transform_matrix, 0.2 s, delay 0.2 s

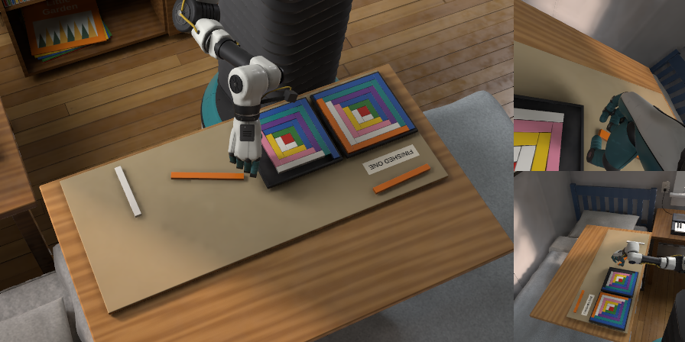R 478 -455 53, 3 4 -100, 81 -58 0, 13, tips 18 27 107, 18 67 108, 6 43 74, -10 40 66, -21 39 60. Base. Camera 1207 -1008 1563, -40 31 -86, 55 83 4
matrix: 0.579 0.815 0.025 0.478 0.814 -0.580 0.039 -0.455 0.047 -0.002 -0.999 0.053; gripper: 0.013; thumb: 0.018 0.027 0.107; index: 0.018 0.067 0.108; middle: 0.006 0.043 0.074; ring: -0.010 0.040 0.066; little: -0.021 0.039 0.060
base: 0.000 0.000 0.000

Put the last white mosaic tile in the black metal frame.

matrix: 0.861 0.509 0.017 0.436 0.509 -0.861 0.017 -0.564 0.023 -0.006 -1.000 0.053; little: -0.021 0.039 0.059
